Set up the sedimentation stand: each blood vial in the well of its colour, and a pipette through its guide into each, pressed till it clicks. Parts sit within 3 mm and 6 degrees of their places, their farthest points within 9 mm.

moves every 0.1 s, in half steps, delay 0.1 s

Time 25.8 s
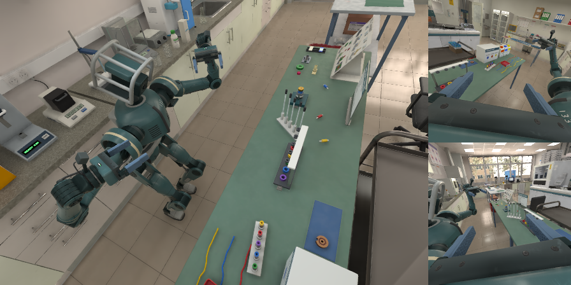C549 R422624356568511572573485433110e342680328 L477630477511524404401502489110e475691545

hold
R500496500 L500496500
R500488500e500488500 L500488500e500488500
R500476500e500476500 L500476500e500476500
R500464500e500464500 L500464500e500464500
R500454500e502456499 L500454500e502454499
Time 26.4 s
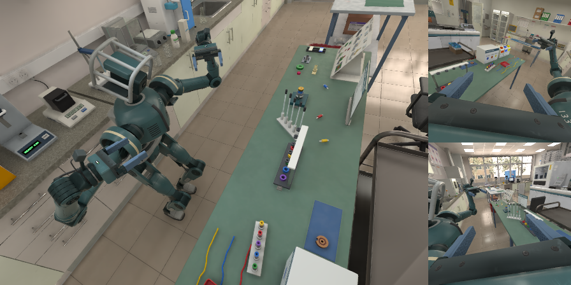C549 R422620356568511572573485433110e342677328 L477626477511524404401502489110e475688545

R500452500e502452499 L500452500e502452499
R500454500e500454500 L500454500e500454500
R500456500e500456500 L500454500e500456500
R500456500e500458500 L500456500e500456500
R500458500e500458500 L500458500e500460500
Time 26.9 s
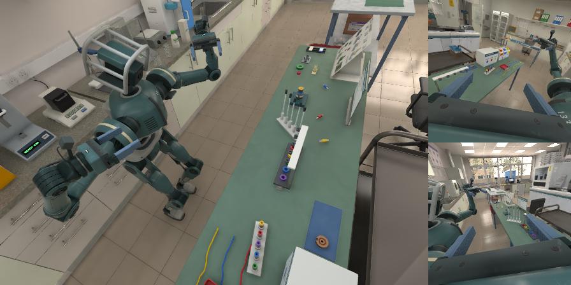C549 R422608356568511572573485433110e342664328 L477614477511524404401502489110e475675545

R500458500e500458500 L500460500e500460500
R500462500e500462500 L500462500e500462500
R500464500e500464500 L500464500e500464500
R500464500e500464500 L500462500e500462500
R500462500e500462500 L500462500e500462500
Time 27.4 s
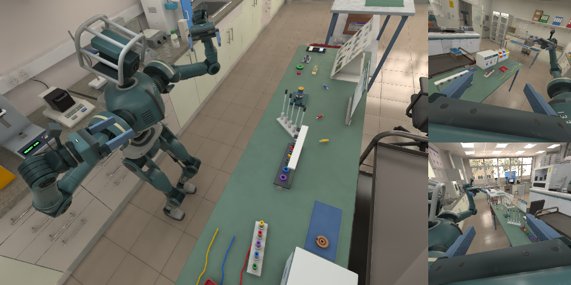C549 R422596356568511572573485433110e342653328 L477602477511524404401502489110e475664545

R500462500e500462500 L500462500e500464500
R500462500e500462500 L500462500e498462501
R500458500e500460500 L500460500e498460501
R500458500e498458501 L500460500e498460501
R500466500e496464501 L500464500e498464501
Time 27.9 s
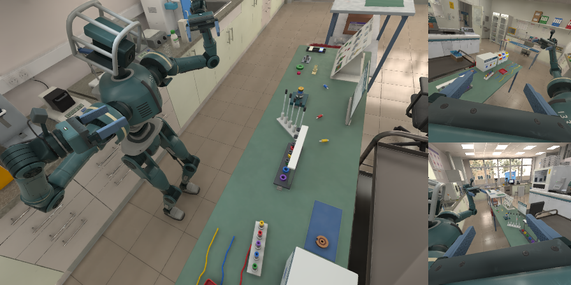C549 R422585356568511572573485433110e342642328 L477592477511524404401502489110e475654545

R500478500e496474501 L500476500e498476501
R500488500 L500488500e498488501
hold
hold
hold
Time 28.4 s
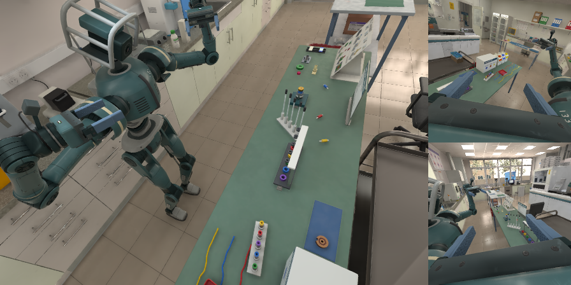C549 R422581356568511572573485433110e341636328 L477587477511524404401502489110e475648545

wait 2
B502497500
B504493501
B507489502
B510485502
B513482502
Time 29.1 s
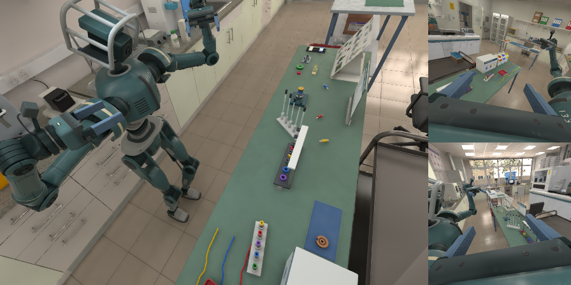C549 R422581353568511573573485434110e342636325 L477587475511524404401502489110e475648542

B515478503
B517475504
B519472504
L499500498 B521469504
B522466504
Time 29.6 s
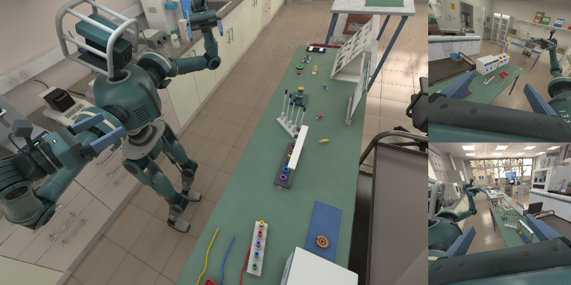C549 R427581339567511573574485435110e348636310 L481587461512524404401502488110e478648529

B523465505
B524464505
B525463505
B526462505
B526462506
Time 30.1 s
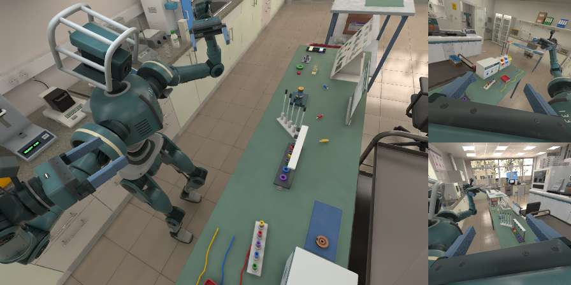C549 R434581320566511574575485436110e356636287 L485587443514524404401502486110e482648508

B525462506
B524463505
B524464505
B523466505
B521468504
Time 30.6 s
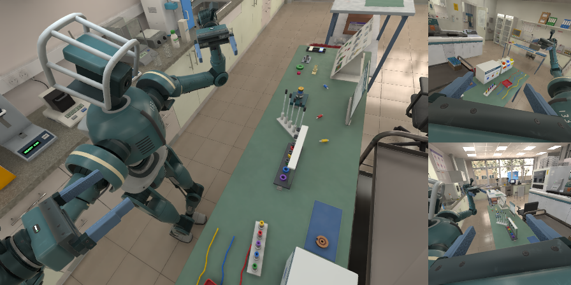C549 R443581295564511576576485437110e365636263 L492587419516524404401502484110e486648486

B520471504
B518473504
B516476503
B513480502
B511484502
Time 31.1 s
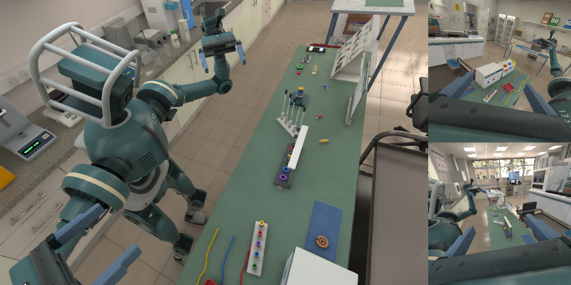C549 R451581277563511577577485439110e372636245 L497587402517524405402502483110e490648470

B508488502
B506491502
hold
hold
hold
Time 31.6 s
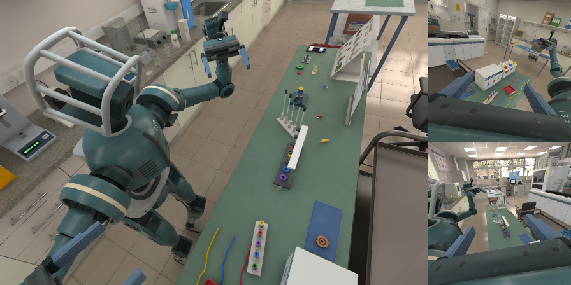C549 R453581270563511577578485439110e375636237 L499587396518524405402502482110e492648463

hold
hold
hold
hold
hold
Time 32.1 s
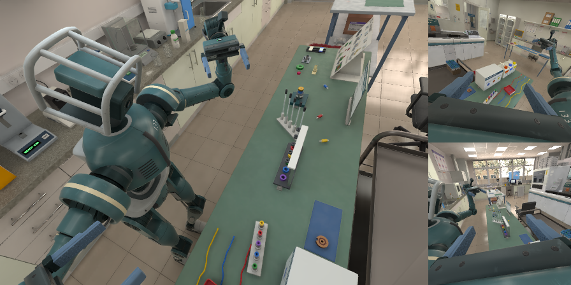C549 R453581271563511577578485439110e375636238 L499587396518524405402502482110e492648463

E506508
E522527
E539548
E545556
E535543
hold
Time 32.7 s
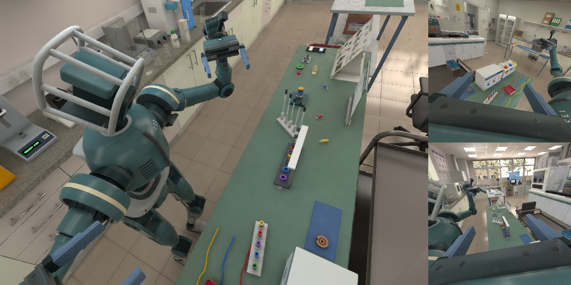C549 R453581271563511577578485439110e375636238 L499587396518524405402502482110e492648463

hold
hold
hold
hold
hold
L502518492502502500500
